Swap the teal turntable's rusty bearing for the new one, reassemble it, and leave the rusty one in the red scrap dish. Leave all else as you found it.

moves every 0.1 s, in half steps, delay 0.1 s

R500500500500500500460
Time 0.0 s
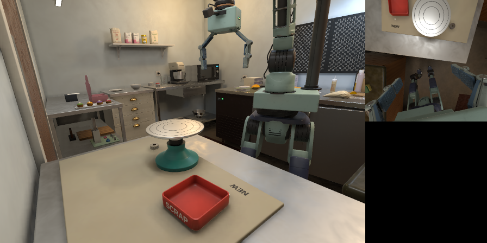C516 R536504420500600499415500553138e605413469

R497504500497502498460
R492508501493504495460
R486516502486508492460
R479522502479510488460
R472528505474514484460
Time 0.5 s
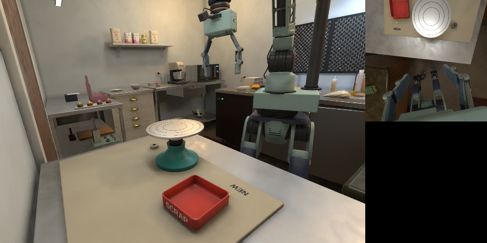C516 R533507420505599489419510557086e602413469

R468530504473516483460
R467532506470516484470
R467532506470516484500
R465532505470518484500
R466532503468518483500
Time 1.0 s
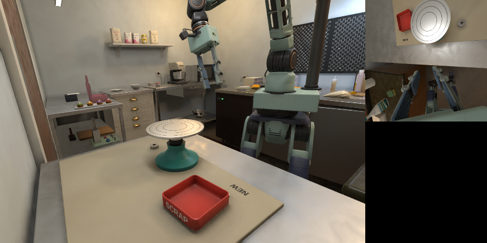C516 R524516421517591462432539562042e590417466

R468530504468516483500
R467530506470516484500
R465532505470516484500
R468532504470516484500
R468532504468518483500
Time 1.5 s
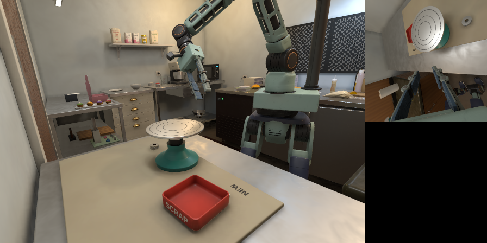C516 R515524423523572435449566555042e572426466

R468530504470516484500
R467530506471516482500
R467532506471518482500
R467532506470518484500
R468530504470516484500
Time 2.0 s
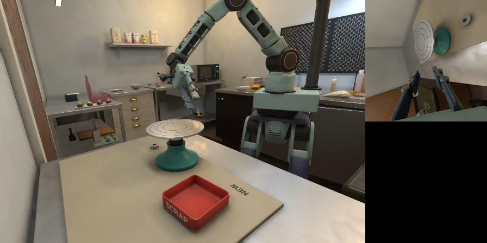C516 R506533424521547414470587540042e553440472

R467530506470516484500
R465530505470518484500
R465530505468518483500
R465530505469516481500e453578528
R468530507473516483500e460574526
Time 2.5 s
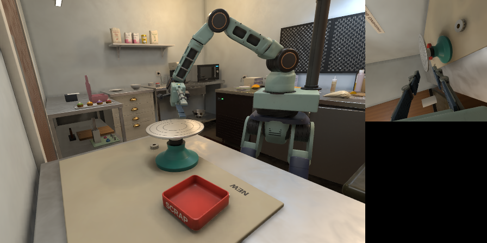C516 R496541425513517402490598516042e538459480

R472526505476516486500
R478520504481512489500
R484514501486508492500
R492508501491504496500
hold
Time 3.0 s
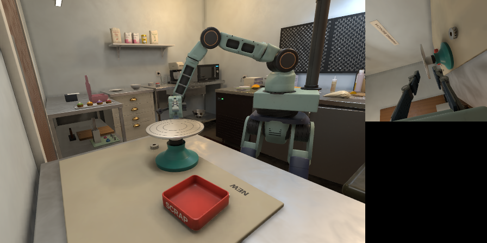C516 R491546426505499400500600499042e533472485

R499500502500502500500
R500500500
hold
hold
R500500497500500500492
R500500483
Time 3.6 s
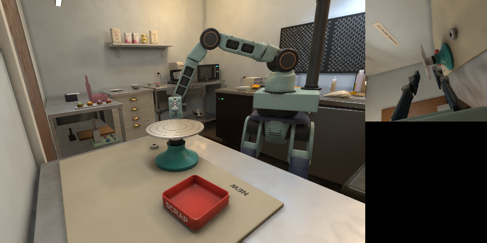C516 R490546426504500400500600500041e533472485

R501500464
R500500441503498500500
R498498426
R498500426
R500500437
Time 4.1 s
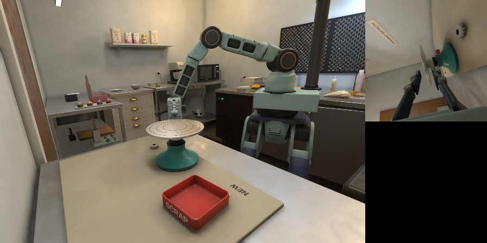C516 R490546413505501400500600501034e533471478

R500500451
R500500466
R500500483
hold
hold
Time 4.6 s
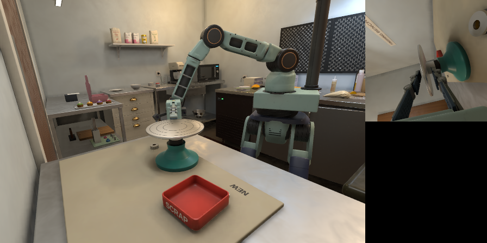C516 R490546403505501400500600501034e534471475

R500500500500500500466
hold
hold
hold
hold
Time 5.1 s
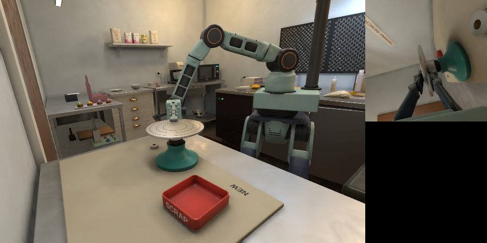C516 R490546403505500400500600500007e534471475

hold
hold
hold
hold
hold
R500486500
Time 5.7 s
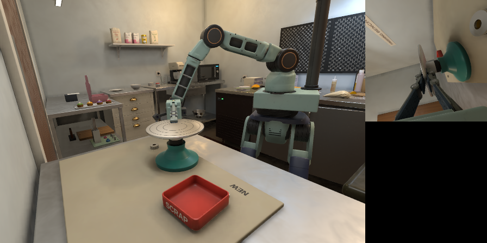C516 R490546403505500400500600500006e534471475

R500470500e511474491
R500448500e516462494
R500440500
R499448502
R500464500
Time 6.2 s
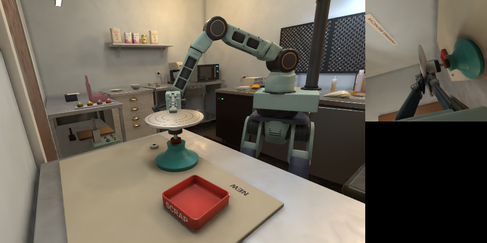C516 R490534403505502400500600502006e538462474

R500482500
hold
hold
hold
hold
R484498501498504499500
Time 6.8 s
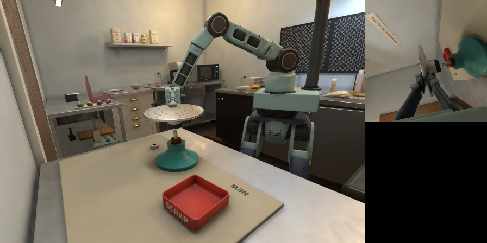C516 R490532403505501400500600501006e538461474

R467498501498510499500
R447500502500514500500
R427500503500520500500
R410506503500524500500
R403514503501526498500
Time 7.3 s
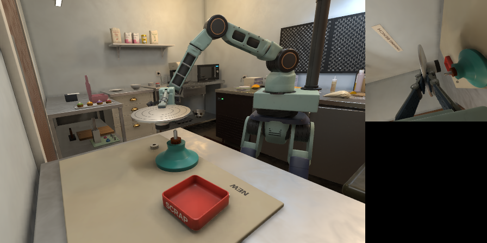C516 R477533403492502400500600502006e537464475

R406528502501526498500
R409540505502526501500
R414554504502524501500
R422562504501522498500
R433566502501520498500e484568489
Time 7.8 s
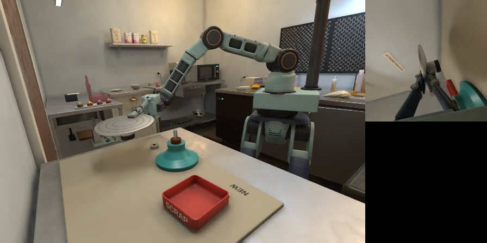C516 R452543404471504404502600504006e532479475

R444564503500516500500
R468558500500510500500
R489550502
R500534500499502502500
R502522501
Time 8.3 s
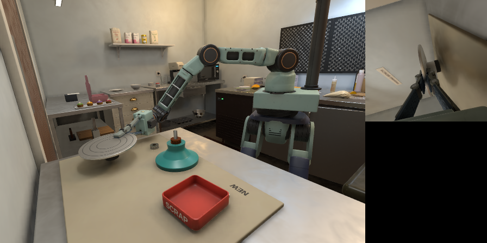C516 R442559404462505408503600504006e529493474

R502510501
R500504500500500500528
R501502498
hold
hold
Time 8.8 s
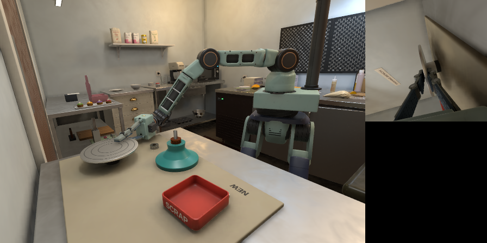C516 R442561404461505408502600504024e529494474

hold
hold
hold
hold
R506500516
R515498535
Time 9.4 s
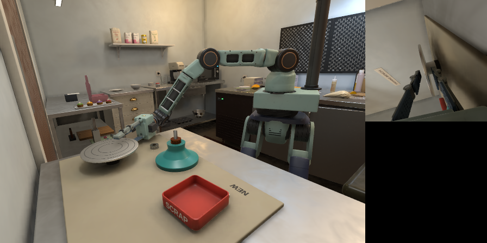C516 R443561405461505408503600504035e529494475

R523496558
R530490572503498502513
R525468559512492504500
R516446533524484504500
R511440508531478507500
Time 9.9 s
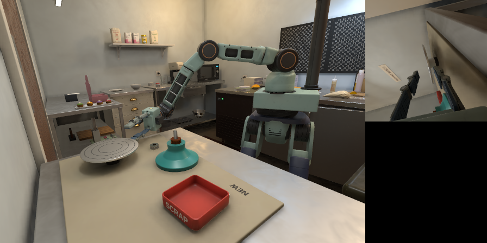C516 R449555419466512407500599513048e531481480

R512446496534478507500e520434468
R518460488533480506500
R525470481531480507500
R530482477531478507500
R534488472533478506500
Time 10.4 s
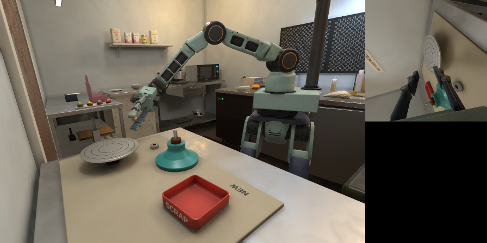C516 R454545416482539410488590541048e537465471

R535492471533480506500
R535492471531480507500
R534492472531480507500
R534492472531480507500
R537492472531480507500
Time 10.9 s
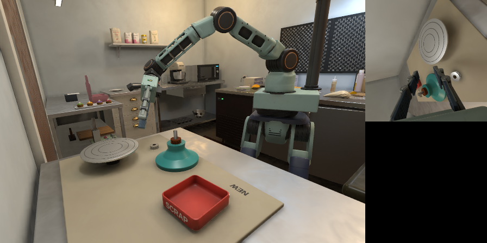C516 R464542408494564423472573563048e545456459

R534492472533480506500
R534492472533480506500
R535492471531478507500
R537492472531480507500
R536492474533480506500e537494448
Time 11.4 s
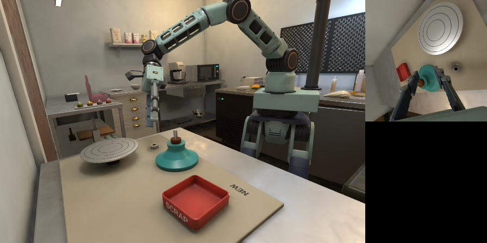C516 R474540401502584445455549574048e554451447

R534492472533480506500e535500446
R535494471533480506500e534504451
R534492472531480507500e535504454
R536490474531480507500
R537490472533480506500
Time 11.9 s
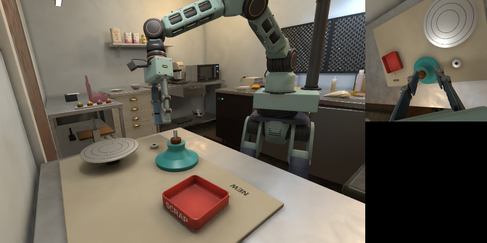C516 R483538394503596473439523576048e563451434

R534492472533480506500
R529496476530482506500
R527498480524484504500
R519508487515490503500
R511516491509494501500
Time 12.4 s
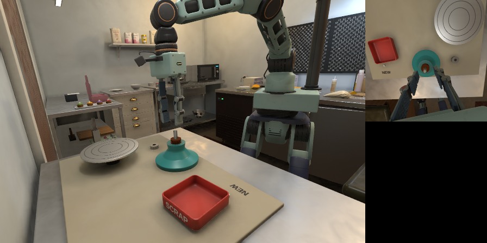C516 R491537387500600498427502568048e570455424

R504514498
hold
R500500500500500500500
hold
hold
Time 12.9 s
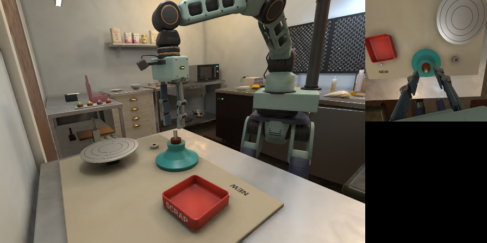C516 R491539387500600500426500568048e570456423

hold
R500512500
R502526501
R502540501500498500500
R503546500
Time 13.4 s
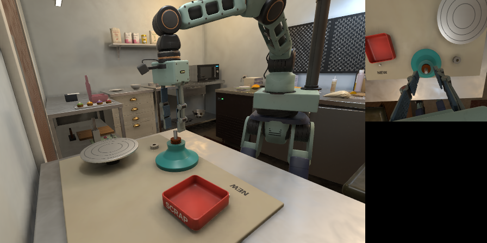C516 R492544387500600500426500567048e570458423

R501544498
R500536500
R499526502
R500518503
R500508500
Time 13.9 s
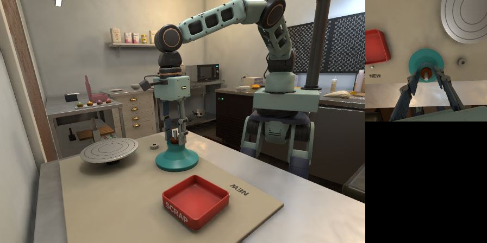C516 R492552387500600500426500567048e569460421

hold
R500506500502500501490
R500506500502500501490
R500506500500500500490
R498506503500500500479
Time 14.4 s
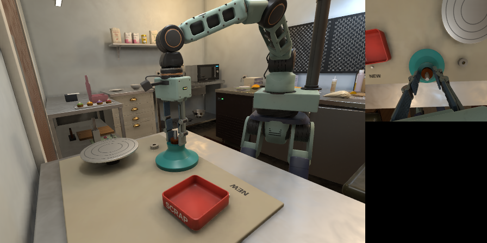C516 R492552387500600500426500567038e570460421

R498506503
hold
hold
hold
hold
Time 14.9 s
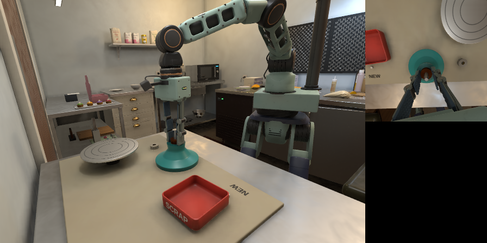C516 R492552387499600499426500567032e570460421

hold
R500492500
R500480500e505498496
R500464500
R500448500
R500444500
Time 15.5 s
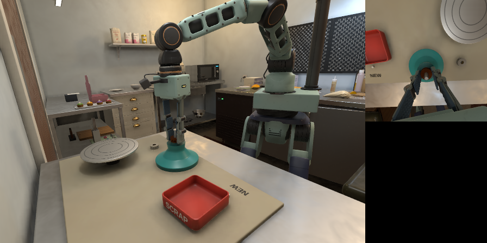C516 R492547387500600500426500567032e571459421

R500438500500500500500
R500442500
R500454503
R502484504
R500512500
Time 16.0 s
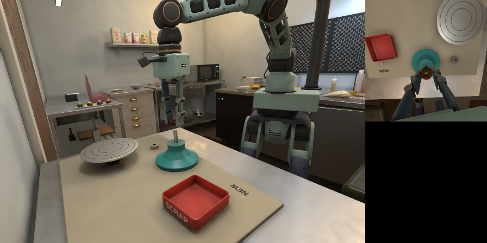C516 R492537387499600500426500567032e571455423

hold
hold
hold
R503502485499500502500
R507502469496498502500
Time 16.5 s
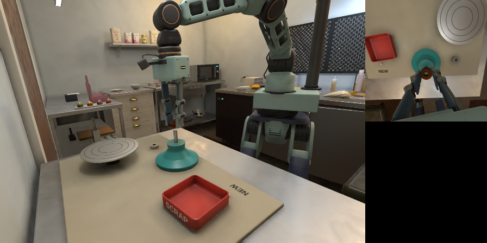C516 R492539386499600500426500567032e571456423

R513502446495498504500
R516504428493498507500
R520512416491496509500
R521522410490496508500
R521532407489496509500
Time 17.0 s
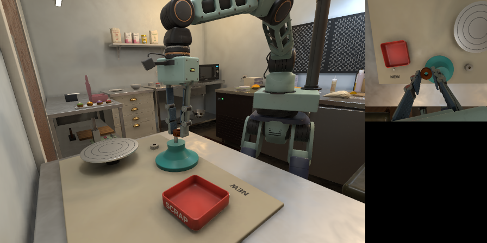C516 R497541367494600493424500565032e574460418

R519540406489496509500
R520544409490496508500
R518546415490496508500
R517542424490496508500
R516532435491496506500
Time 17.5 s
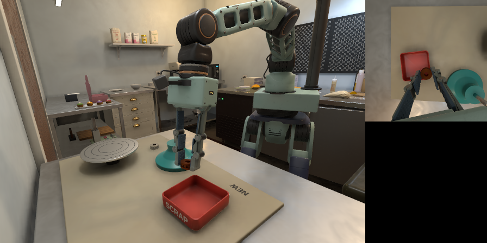C516 R502553343487598484421500562032e576471411

R510524454494498505500
R506516470
R501506484
R501502496
hold
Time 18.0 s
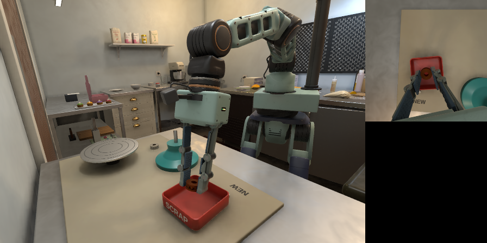C516 R504557335485597481421500561032e576477409

hold
R500512500
R500526497e503516495
R501538496497500500500e506516492
R503540495
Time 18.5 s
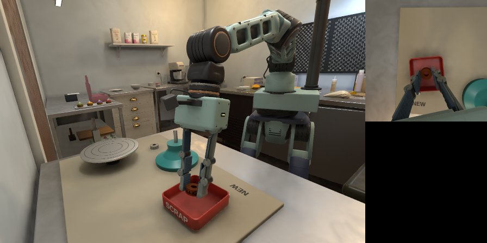C516 R504562335485597481421500561032e576479408

R502532497
R501522498
hold
R499504502500500500515
hold
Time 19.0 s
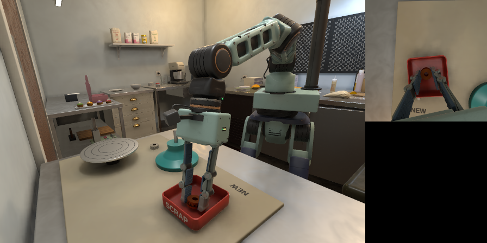C516 R504566334485597480421500561033e576481408

R500502500
hold
hold
hold
R500482500
R499462504
